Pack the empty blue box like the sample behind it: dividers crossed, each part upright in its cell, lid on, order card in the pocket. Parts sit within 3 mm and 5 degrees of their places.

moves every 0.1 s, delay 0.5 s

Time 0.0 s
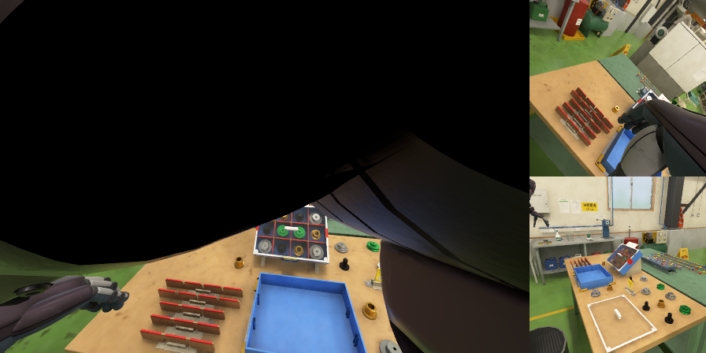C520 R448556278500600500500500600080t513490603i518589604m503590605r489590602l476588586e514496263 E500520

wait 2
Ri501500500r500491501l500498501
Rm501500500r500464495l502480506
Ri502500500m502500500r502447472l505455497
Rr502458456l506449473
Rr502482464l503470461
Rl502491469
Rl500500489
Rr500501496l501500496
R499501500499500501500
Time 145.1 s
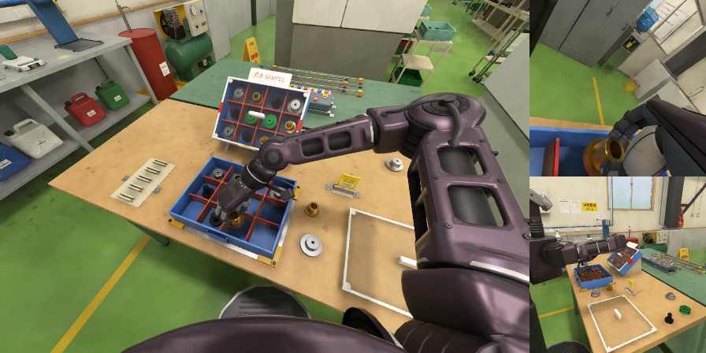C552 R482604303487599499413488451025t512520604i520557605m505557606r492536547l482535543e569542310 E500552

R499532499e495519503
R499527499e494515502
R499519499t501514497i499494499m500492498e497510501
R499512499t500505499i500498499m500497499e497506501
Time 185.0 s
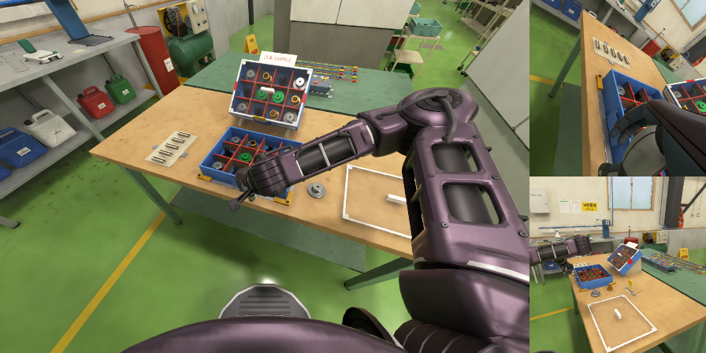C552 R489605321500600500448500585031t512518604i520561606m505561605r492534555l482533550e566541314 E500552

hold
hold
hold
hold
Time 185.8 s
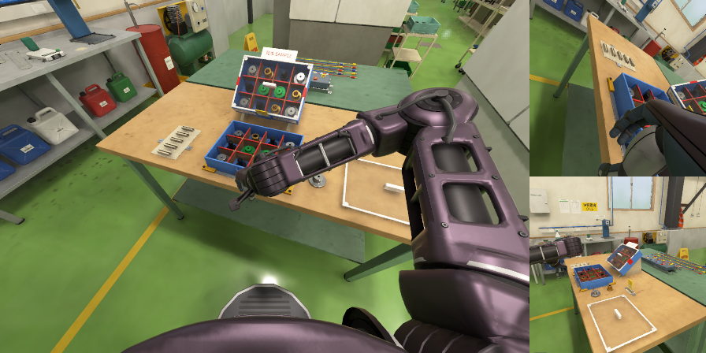C552 R488605321500600500448500585031t512518604i520561606m505561605r492534555l482533550e565541311 E500552

R516491508501500500500t500495500i500505500m501505500
R531492515502500500500
R543498521502500500500
R550503525502500500500m500501500e548500474
R551505527503500500500e545501472
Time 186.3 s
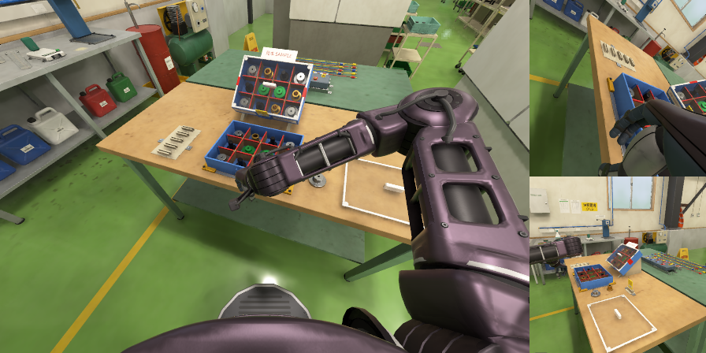C552 R489605321500600500448500585031t512518604i520561606m505561605r492534555l482533550e566540311 E500552

R549506528503500500500e537500473
R547506530503499500500
R546506534
R544506537503500500500
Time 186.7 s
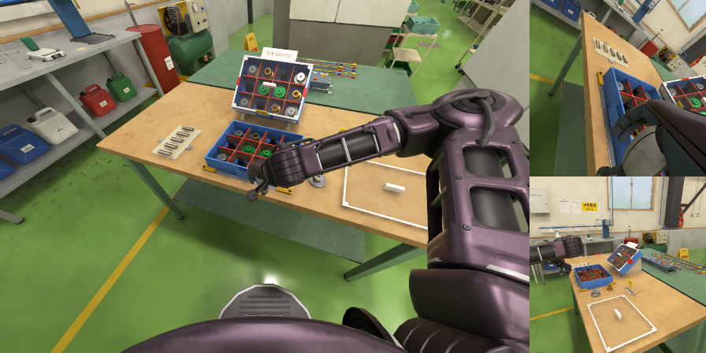C552 R505604329500600502448498585040t512513604i520566606m506565605r492534555l482533550e582539303 E500552

R542506540503500500500
R540506541503500500500
R537505544503500500500e499504502
R535506545503500500500e497511505
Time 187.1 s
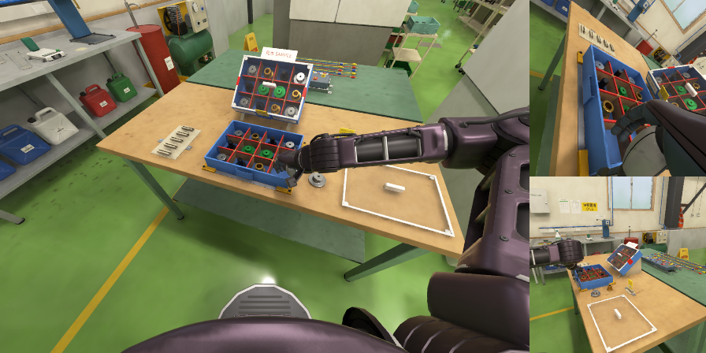C552 R521606339499600506447495585040t512513604i520566606m505565605r492534555l482533550e594539293 E500552

R532507544503500500500e494515508
R530509541503500500500
R523510531
R515511520502500500500
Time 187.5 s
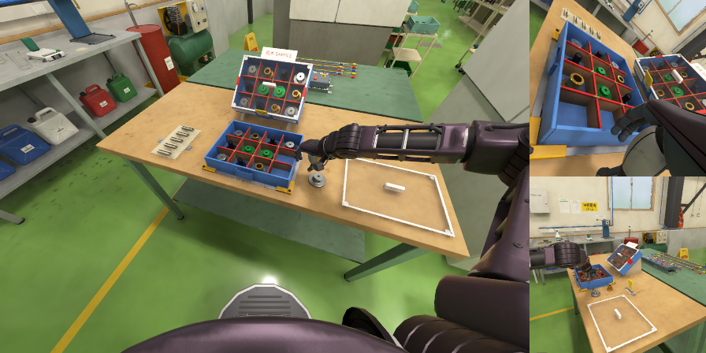C552 R540609358498600509447491584040t512513604i520566606m505565605r492534555l482533550e597540291 E500552

R507508509
hold
hold
hold
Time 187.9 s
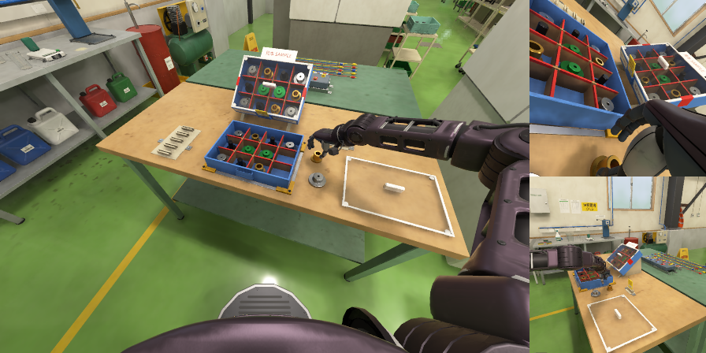C552 R551612373498599512447489584040t512513604i520566606m505565605r492534555l482533550e594547294 E500552

hold
hold
R498498499
hold
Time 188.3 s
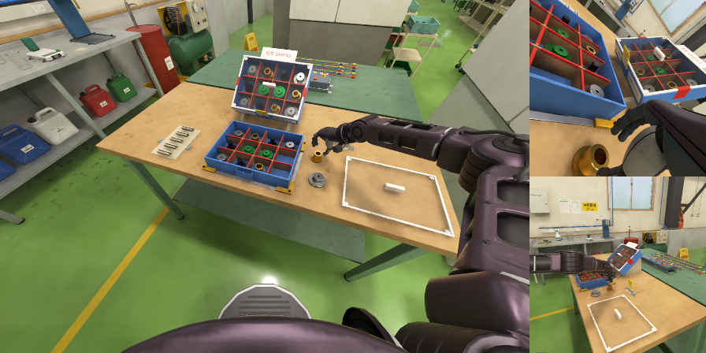C552 R554615376498599513447488584040t512513604i520566606m505565605r492534555l482533550e593549295 E500552

hold
hold
R499507499
R499515499t501505500i500494500m500495500
R499519499
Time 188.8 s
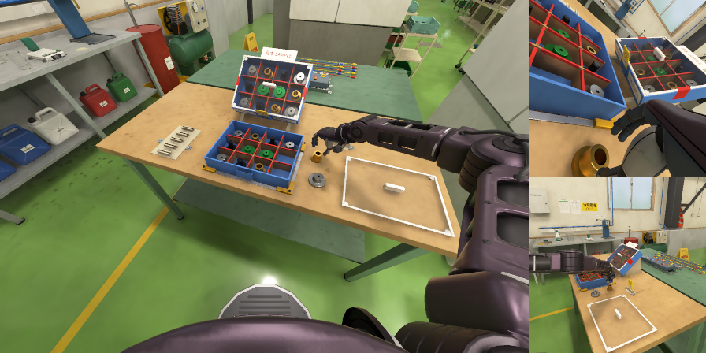C552 R554614376498599513447488584040t512513604i520566606m505565605r492534555l482533550e593549295 E500552

R499517499t500505500i500494500m500495500
R499510499t500504500i500493500m500495500
Rt500504500i500493500m500495500
R499500499t500501500i500498500m500499500
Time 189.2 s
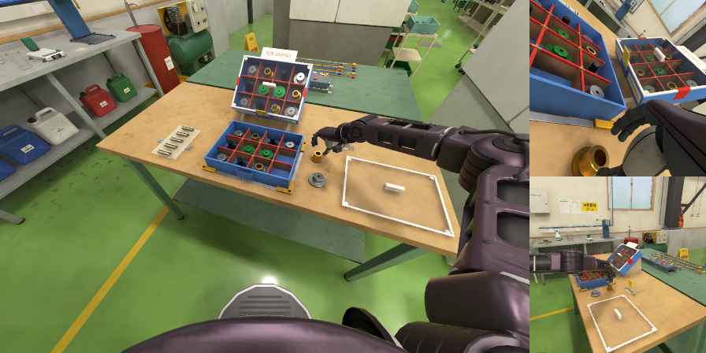C552 R554616376498599513447488584040t512513604i520566606m505565605r492534555l482533550e592551296 E500552

Rt501508498i499496498m500497498r500500499l500500499
Rt501515496i499493497m500494497r500500497l501500498
Rt502518495i499491497m499491497
Rr500500498l501500498
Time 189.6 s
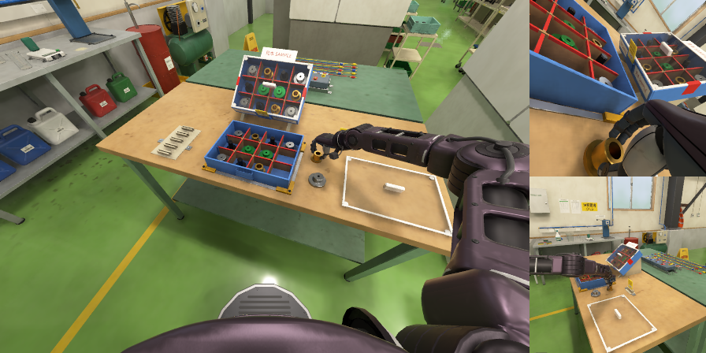C552 R554622376498599513447488584028t513518605i520558606m505559606r492534555l482533550e592554296 E500552

Ri499490497r500500498l500500498
Rm500491497r500500498l500500498
R499494499t501517496r500500498l500500498
R499485499
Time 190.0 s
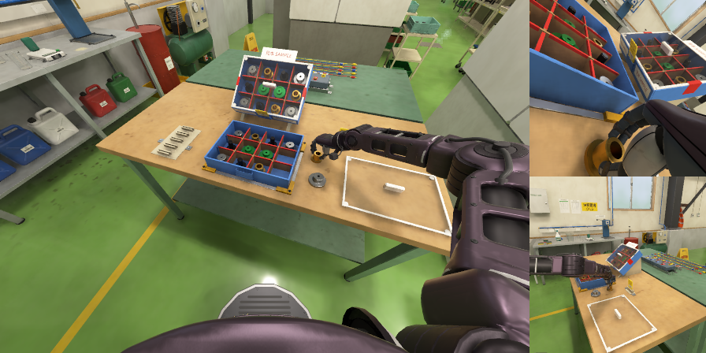C552 R554622376498599513447488584025t513520604i520557605m505558605r492534553l483533548e592554296 E500552

R497472499r500500498l500501498e504483498
R493459498e504475496
R483454496e501472498
R470459493t501518495i498491498r499501499l500501499e495472502
